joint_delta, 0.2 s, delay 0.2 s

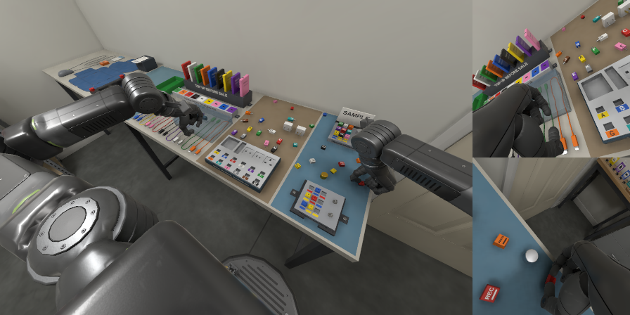R joints 89 16 -94 78 64 -102 132, 556 -98 1, -5 15 -99, 33 -93 -16, 3, tips 18 33 106, 19 59 108, 6 44 67, -10 41 60, -21 40 54. L joints 99 107 -86 129 72 -64 37, 358 459 122, 0 0 -100, -98 -20 0, 10, tips 18 -29 106, 18 -65 108, 6 -43 74, -10 -40 66, -21 -39 59. Torso joints 218. Base. Head 37 46. Camera 112 51 499, 47 42 -78, 60 -80 -7

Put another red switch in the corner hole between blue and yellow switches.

R506501505504504492499497t500504498i500497499m500500500r500500500l500500500 L500500500500500500500501t500500500i500500500m500500500r500500500l500500500
